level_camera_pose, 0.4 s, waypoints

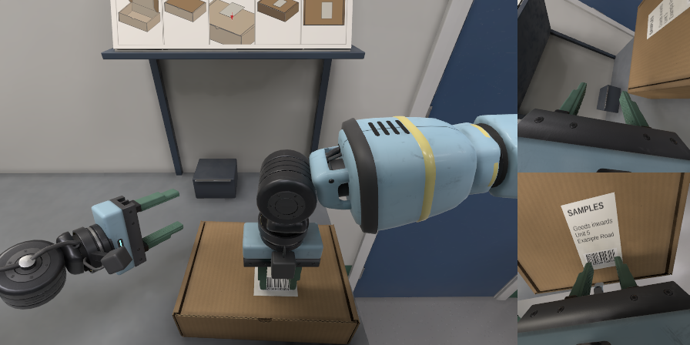R 33 405 242, -1 100 0, 100 1 0, 39. L -162 340 344, 64 18 74, -1 97 -23, 61. Base. Head 0 36. Camera 511, 0 59 81, 100 0 0
R508601310499600500600501500039 L460585336564518574499597477061 B500500500 E500500

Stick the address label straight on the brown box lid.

R516587309497600500600503502065 L452582336565520573499597474080
